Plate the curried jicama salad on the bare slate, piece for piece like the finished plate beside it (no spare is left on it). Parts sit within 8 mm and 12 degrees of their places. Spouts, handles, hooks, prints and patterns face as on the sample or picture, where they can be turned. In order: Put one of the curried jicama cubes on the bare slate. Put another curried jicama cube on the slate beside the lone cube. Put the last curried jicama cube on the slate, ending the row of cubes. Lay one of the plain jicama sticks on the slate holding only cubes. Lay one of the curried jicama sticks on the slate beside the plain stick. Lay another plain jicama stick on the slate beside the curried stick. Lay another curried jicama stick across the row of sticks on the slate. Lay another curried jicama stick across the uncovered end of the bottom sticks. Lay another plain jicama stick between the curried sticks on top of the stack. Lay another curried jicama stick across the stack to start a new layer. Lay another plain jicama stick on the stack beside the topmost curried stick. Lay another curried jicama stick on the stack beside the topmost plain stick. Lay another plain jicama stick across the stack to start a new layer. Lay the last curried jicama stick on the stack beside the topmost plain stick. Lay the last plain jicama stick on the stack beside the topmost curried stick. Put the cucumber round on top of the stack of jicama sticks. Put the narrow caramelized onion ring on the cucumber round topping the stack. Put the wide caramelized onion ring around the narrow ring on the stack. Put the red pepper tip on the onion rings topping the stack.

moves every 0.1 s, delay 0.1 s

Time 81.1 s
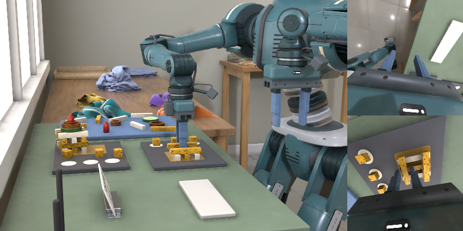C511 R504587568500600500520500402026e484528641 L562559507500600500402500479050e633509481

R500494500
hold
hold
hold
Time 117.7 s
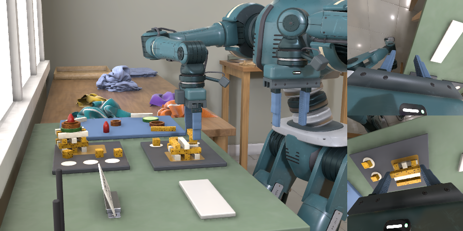C511 R511579563500600500520500402077e485523634 L562559507500600500402500479050e633509481

hold
hold
R500509500
R501516500
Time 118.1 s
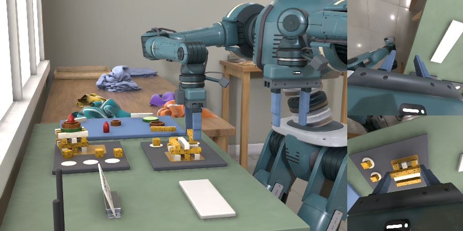C511 R511580563500600499520499402077e485524634 L562559507500600500402500479050e633509481

R501514500
R500507500
hold
hold
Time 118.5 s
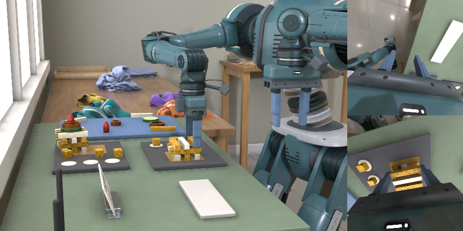C511 R511585563500600500520500402077e485526634 L562559507500600500402500479050e633509481

R500500500
hold
R500500500500500500515
hold
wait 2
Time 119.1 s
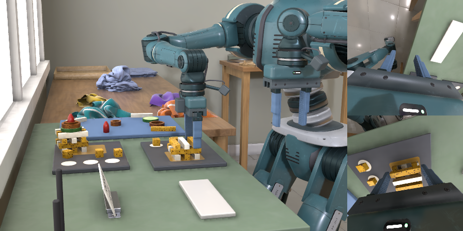C511 R511585563500600500520500402091e485526634 L562559507500600500402500479050e633509481

R500498500
R500490501
R498481506500499500500
R493480520500493500500
